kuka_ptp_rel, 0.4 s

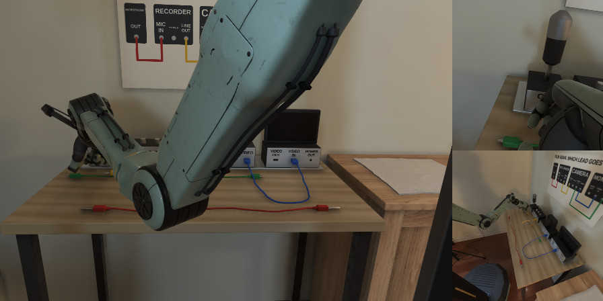R joints 28 30 79 -17 -66 62, 731 -373 836, 46 6 -89, 18 -98 3, 13, tips 22 34 129, 23 79 131, 8 52 90, -13 48 80. Torso joints 565. Base. Camera 60 289 1163, 32 -90 -30, -94 -34 3

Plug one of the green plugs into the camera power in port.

PTP_REL {A1 -0.03, A2 0.25, A3 -2.89, A4 -0.21, A5 2.75, A6 0.27}
GRIP(13.3)
